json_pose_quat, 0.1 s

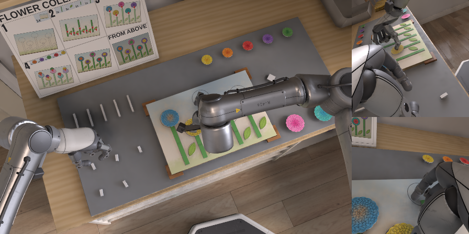R 581 57 45, 13 26 -96, 89 -45 0, 41, tips 13 12 129, 16 90 130, 7 47 80, -11 43 71. L 484 362 150, -28 -5 -96, -18 98 0, 9, tips 17 -33 122, 18 -69 124, 7 -47 80, -11 -43 71. Base. Camera 250 194 1089, 31 -7 -95, -24 -97 0
{"right": {"position": [0.581, 0.057, 0.045], "rotation": [0.077, -0.843, -0.518, -0.122], "gripper": 0.041, "thumb": [0.013, 0.012, 0.129], "index": [0.016, 0.090, 0.130], "middle": [0.007, 0.047, 0.080], "ring": [-0.011, 0.043, 0.071]}, "left": {"position": [0.484, 0.362, 0.150], "rotation": [0.142, 0.090, -0.986, 0.013], "gripper": 0.009, "thumb": [0.017, -0.033, 0.122], "index": [0.018, -0.069, 0.124], "middle": [0.007, -0.047, 0.080], "ring": [-0.011, -0.043, 0.071]}, "base": [0.000, 0.000, 0.000]}

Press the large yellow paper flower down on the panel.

{"right": {"position": [0.582, 0.056, 0.040], "rotation": [0.074, -0.844, -0.517, -0.123], "gripper": 0.040, "index": [0.016, 0.089, 0.130], "ring": [-0.011, 0.044, 0.071]}, "left": {"position": [0.484, 0.363, 0.149], "index": [0.018, -0.068, 0.123], "middle": [0.006, -0.047, 0.080], "ring": [-0.011, -0.044, 0.071]}}
